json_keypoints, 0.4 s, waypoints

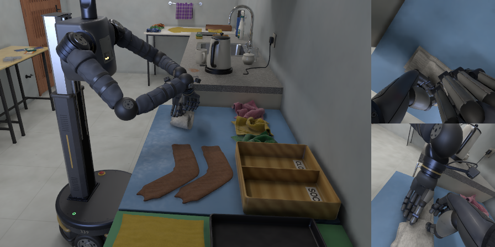R 505 28 67, -12 7 -99, 24 97 4, 22, tips 15 28 125, 21 65 125, 4 66 125, -13 66 122, -28 68 109. L 463 28 30, -10 -84 -53, -15 -51 84, 5, tips 15 -37 125, 21 -57 125, 4 -57 125, -13 -58 121, -28 -60 109. Base. Camera 697 -1381 670, -12 89 -43, 99 15 2
{"right": {"points": [518.4, 20.3, 185.6, 499.4, 7.6, 65.9, 509.7, 48.7, 67.4], "thumb": [14.8, 28.0, 124.6], "index": [21.0, 65.0, 125.2], "middle": [4.3, 65.9, 125.3], "ring": [-12.6, 65.7, 121.6], "little": [-27.6, 67.7, 109.5]}, "left": {"points": [474.7, 129.2, 93.7, 461.1, 21.7, 40.7, 464.8, 34.6, 19.5], "thumb": [15.2, -36.6, 124.7], "index": [21.3, -56.7, 125.1], "middle": [3.9, -56.8, 124.9], "ring": [-12.8, -57.5, 121.4], "little": [-28.0, -60.1, 109.4]}, "base": [0.0, 0.0, 0.000]}

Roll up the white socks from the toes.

{"right": {"points": [518.6, 28.9, 148.5, 497.7, 12.1, 29.6, 507.5, 53.4, 29.6], "thumb": [15.1, 28.6, 124.9], "index": [21.0, 64.9, 125.3], "middle": [4.3, 66.4, 125.3], "ring": [-12.6, 66.0, 121.6], "little": [-27.6, 67.6, 109.5]}, "left": {"points": [474.7, 129.5, 91.4, 460.8, 21.2, 39.8, 464.7, 35.1, 16.7], "thumb": [15.2, -36.6, 124.8], "index": [21.4, -57.0, 125.2], "middle": [4.1, -60.4, 126.3], "ring": [-12.8, -58.3, 121.3]}}
